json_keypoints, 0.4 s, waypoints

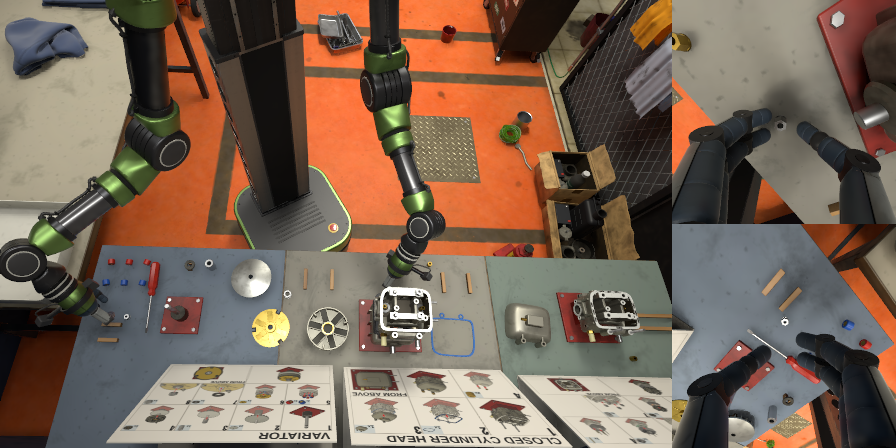R 324 -618 130, 0 0 -100, -94 -33 0, 25, tips 0 -22 145, 12 20 147, -12 20 147. L 565 83 23, 0 0 -100, 43 -90 0, 25, tips 0 22 145, 12 -21 147, -12 -21 147. Base. Camera 740 -253 1080, -34 23 -91, 48 88 4
{"right": {"points": [323.8, -618.5, 250.2, 345.3, -610.8, 130.3, 302.6, -625.7, 130.2], "thumb": [0.0, -21.8, 145.5], "index": [11.5, 20.5, 146.6], "middle": [-11.5, 20.4, 146.7]}, "left": {"points": [565.6, 82.7, 143.1, 574.9, 62.2, 23.0, 555.3, 103.2, 23.1], "thumb": [0.0, 21.8, 145.5], "index": [11.5, -20.7, 146.7], "middle": [-11.5, -20.8, 146.7]}, "base": [0.0, 0.0, 0.000]}

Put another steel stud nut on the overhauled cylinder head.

{"right": {"points": [323.5, -618.2, 250.4, 345.6, -610.6, 130.4, 301.9, -625.8, 130.3], "thumb": [0.0, -22.0, 146.1], "index": [11.5, 20.8, 146.7], "middle": [-11.5, 20.8, 146.8]}, "left": {"points": [565.7, 82.6, 132.3, 574.8, 62.1, 12.2, 555.3, 103.2, 12.3], "thumb": [0.0, 21.7, 145.5], "index": [11.5, -20.6, 146.7], "middle": [-11.5, -20.4, 146.8]}}
